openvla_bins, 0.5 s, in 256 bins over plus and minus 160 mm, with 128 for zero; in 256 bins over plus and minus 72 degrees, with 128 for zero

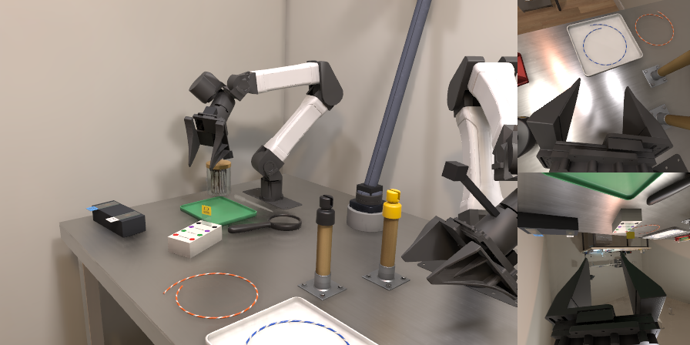R -143 -21 1139, -30 75 -59, 95 18 -25, 54. L 233 132 652, -74 67 3, -13 -19 97, 75. Camera 425, 1 -96 -27

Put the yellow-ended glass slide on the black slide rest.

139 141 86 153 79 119 138 128 128 128 128 128 128 255
